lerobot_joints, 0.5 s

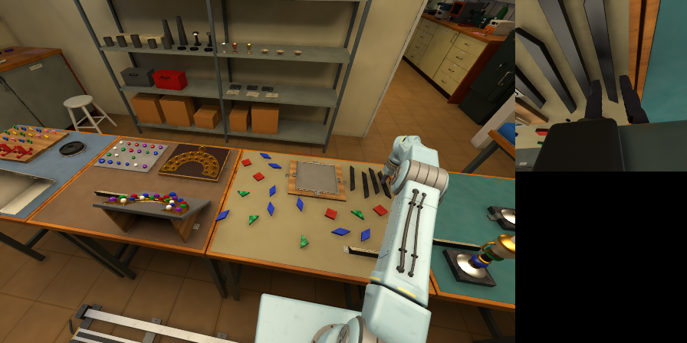R joints 22 71 0 43 -22 79 -45, 717 -263 34, -1 0 -100, 1 -100 0, 25. Torso joints 533. Base. Camera 20 198 703, 70 12 -71, 17 -99 0
{"j1.pos": 21.7, "j2.pos": 70.9, "j3.pos": -0.2, "j4.pos": 42.7, "j5.pos": -22.4, "j6.pos": 78.8, "j7.pos": -44.8, "grip.pos": 34, "t1.pos": 532.6, "forward.pos": 0.0, "left.pos": 0.0, "turn_left.pos": 0.0}

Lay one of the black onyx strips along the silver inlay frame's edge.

{"j1.pos": 21.8, "j2.pos": 72.2, "j3.pos": -0.2, "j4.pos": 42.1, "j5.pos": -22.1, "j6.pos": 77.9, "j7.pos": -44.6, "grip.pos": 34, "t1.pos": 532.6, "forward.pos": 0.0, "left.pos": -0.2, "turn_left.pos": 0.0}
